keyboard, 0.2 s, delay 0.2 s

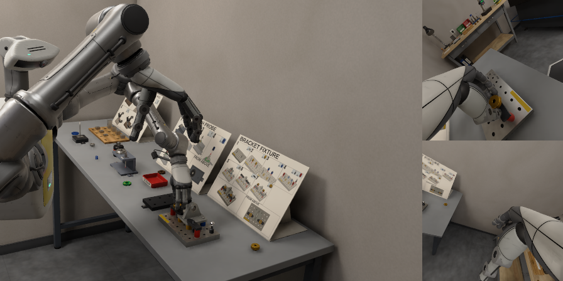R -78 274 873, 0 100 0, 97 0 23, 104, tips 9 -10 133, 25 112 135, 7 113 135, -11 113 131. L -71 738 1493, 0 100 1, -36 -1 93, 31, tips 15 -27 134, 26 -74 135, 7 -75 136, -11 -43 70. Base. Camera 815, 2 31 95, 100 -7 0

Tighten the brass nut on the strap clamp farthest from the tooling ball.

L> d1 w1 q5 ring 0 0 1
